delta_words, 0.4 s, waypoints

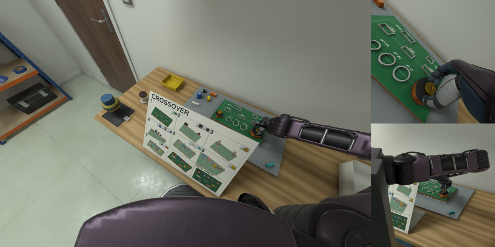R 360 534 303, 0 100 -1, 49 1 87, 31, tips 12 18 104, 20 61 106, 6 61 105, -8 34 54, -18 33 48. Base. Camera 604, 0 84 54, 100 0 0

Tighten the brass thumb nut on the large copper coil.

R up 2 away 1 ccw 31 close 1t500500500i500500500m500500500r500500500l500500501
